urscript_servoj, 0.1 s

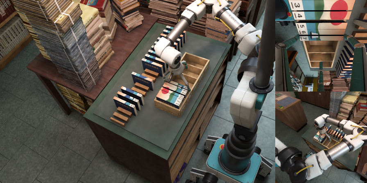R joints 110 33 -108 113 -87 92 -72, 430 -128 128, 0 -29 -96, 86 -48 15, 154, tips 0 -87 200, 77 45 200, -65 37 203. Torso joints 274. Base. Camera -18 717 1397, 40 -42 -81, -84 -52 -15
servoj([1.9231, 0.5743, -1.8899, 1.9697, -1.5134, 1.6126, -1.2603])
rq_move(30)
set_thumb([0.000, -0.087, 0.200])
set_index([0.077, 0.045, 0.200])
set_middle([-0.065, 0.037, 0.203])
set_torso([0.274])
set_base([0.000, 0.000, 0.0000])

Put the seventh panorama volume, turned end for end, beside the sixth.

servoj([1.9161, 0.5730, -1.8943, 1.9705, -1.5231, 1.6033, -1.2562])
rq_move(52)
set_thumb([-0.001, -0.078, 0.201])
set_index([0.068, 0.033, 0.203])
set_base([0.000, 0.000, 0.0001])
